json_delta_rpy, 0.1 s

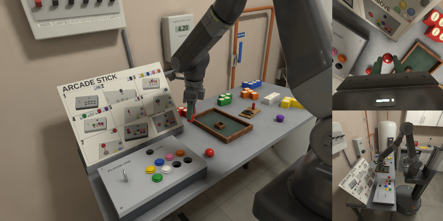R 530 36 918, 10 7 -99, 62 -78 0, 32. Base. Camera -24 470 1305, 77 -45 -46, -54 -84 -9

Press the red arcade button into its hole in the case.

{"arm": {"position": {"x": -15.0, "y": 18.8, "z": 0.6}, "rotation": {"roll": -0.3, "pitch": -0.2, "yaw": 0.6}, "grip": 0.00}}
